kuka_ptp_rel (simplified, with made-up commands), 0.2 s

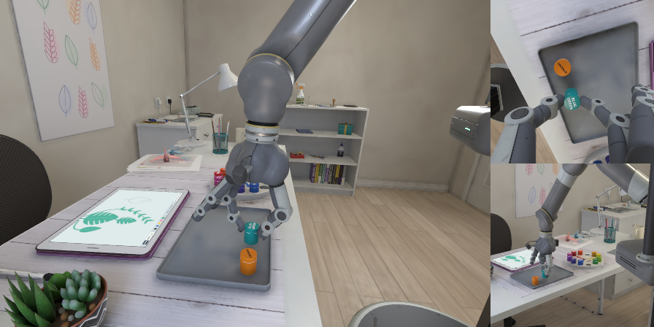R joints -49 47 -14 100 7 37 12, 511 350 63, 5 1 -100, 99 8 5, 24, tips 0 -25 175, 30 110 169, 0 22 177, -30 110 169. Torso joints 760. Base. Camera 323 730 323, 46 -84 -30, -87 -49 3

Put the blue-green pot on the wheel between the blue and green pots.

PTP_REL {A1 1.13, A2 -3.13, A3 -0.60, A4 1.25, A5 -1.62, A6 2.38, A7 -1.66}
GRIP(9.2)
SET_index({index_x 0.0, index_y -1.5, index_z 0.9})
